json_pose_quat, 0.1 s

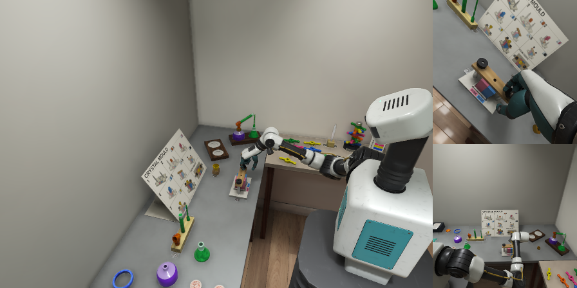R 491 -406 109, 0 1 -100, 91 42 1, 21, tips 15 22 125, 15 72 126, 6 43 74, -10 41 65, -21 40 59. Base. Camera 180 587 974, 37 -74 -56, -90 -43 -3
{"arm": {"position": [0.491, -0.406, 0.109], "rotation": [0.001, -0.537, -0.844, -0.004], "gripper": 0.021, "thumb": [0.015, 0.022, 0.125], "index": [0.015, 0.072, 0.126], "middle": [0.006, 0.043, 0.074], "ring": [-0.010, 0.041, 0.065], "little": [-0.021, 0.040, 0.059]}, "base": [0.000, 0.000, 0.000]}

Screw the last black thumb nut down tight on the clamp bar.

{"arm": {"position": [0.510, -0.411, 0.108], "rotation": [0.002, -0.537, -0.843, -0.004], "gripper": 0.022, "index": [0.014, 0.074, 0.126]}}
